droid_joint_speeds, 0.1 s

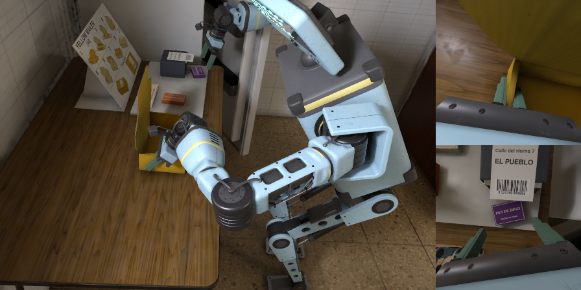R joints 107 92 -70 110 91 -73 2, 466 -504 829, 30 9 -95, 27 -96 0, 98. L joints 111 34 -85 108 41 -82 77, 614 134 780, 62 3 -79, 3 -100 -1, 9. Torso joints 278. Base. Camera 447 940 1577, -4 -76 -65, -100 -2 8

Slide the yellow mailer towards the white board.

[-0.13, -0.19, -0.08, -0.13, -0.14, 0.18, 0.05, 0.11, -0.02, 0.03, -0.01, 0.02, -0.03, 0.03, 0.01, 0.95, 0.000, 0.000, 0.000, 0.00]
